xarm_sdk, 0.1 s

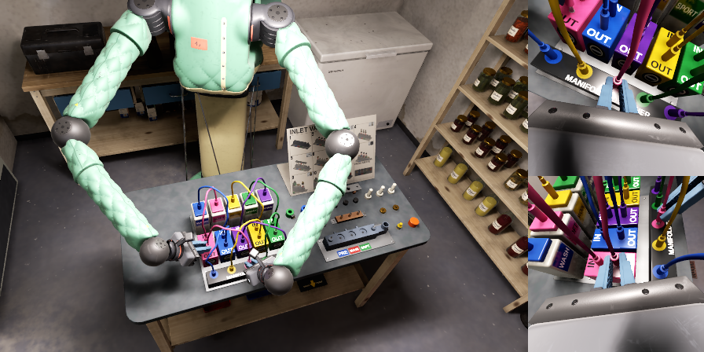R 794 56 99, -47 66 -59, 82 58 0, 13. L 831 217 68, -58 -41 -70, -58 82 -1, 13. Base. Camera 1397 199 1210, -65 3 -76, -4 100 8
right.set_servo_cartesian([794.1, 55.9, 99.1, 179.7, -53.9, 125.5])
right.set_gripper_position(101)
left.set_servo_cartesian([831.5, 217.0, 68.1, -179.4, -45.2, -145.3])
left.set_gripper_position(99)
base.move(0.0, 0.0, 0.0)

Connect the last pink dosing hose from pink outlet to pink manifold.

right.set_servo_cartesian([793.8, 55.7, 95.5, 180.4, -53.6, 125.1])
right.set_gripper_position(3)
left.set_servo_cartesian([831.2, 216.7, 64.5, -179.4, -45.0, -145.3])
left.set_gripper_position(0)
base.move(0.0, -0.1, 0.0)
